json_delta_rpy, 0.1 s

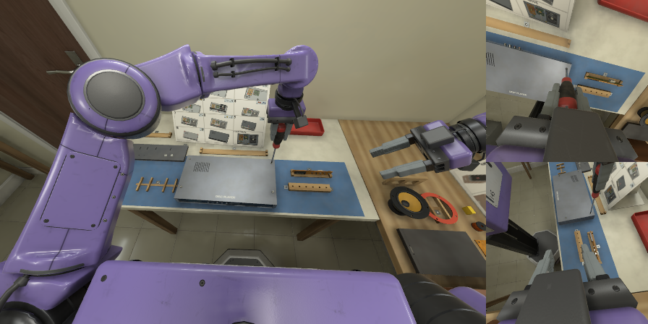R 361 -332 258, 2 70 -71, 100 -3 0, 55. L 499 -100 203, 0 -1 -100, 5 -100 1, 30. Base. Head 2 55. Camera 121 3 590, 57 2 -82, 4 -100 0

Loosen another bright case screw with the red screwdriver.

{"left": {"position": {"x": -0.5, "y": 0.2, "z": 0.0}, "rotation": {"roll": 0.0, "pitch": 0.1, "yaw": 12.9}, "grip": 0.00}}
